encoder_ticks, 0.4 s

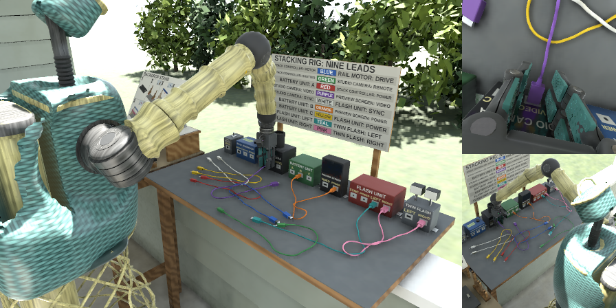R joints 118 4 26 81 -36 -46 39, 852 -48 49, 0 -1 -100, 4 100 -1, 33. Torso joints 658. Base. Camera -339 -1051 739, 64 67 -38, 71 -70 -2
3396,2096,2343,2975,1639,1523,2486,33,658,0,0,2048

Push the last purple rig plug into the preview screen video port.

3414,2097,2342,2994,1643,1525,2492,33,658,0,0,2048
